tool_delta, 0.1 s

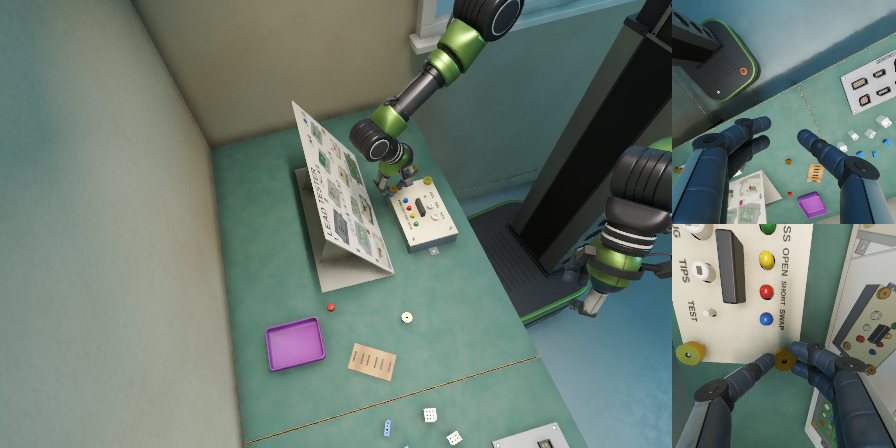R 80 862 635, -1 100 1, -91 -1 -40, 15, tips 0 -18 145, 12 14 146, -12 14 146. L 354 657 246, 0 100 0, -31 0 -95, 29, tips 0 23 145, 12 -22 147, -12 -23 147. Base. Camera 926, -8 85 52, 100 9 0

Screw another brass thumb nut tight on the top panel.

R500501500501500573486t500516494i500490496m500489495 L500500500500500500501t500500500i500500500m500500500 B500500500
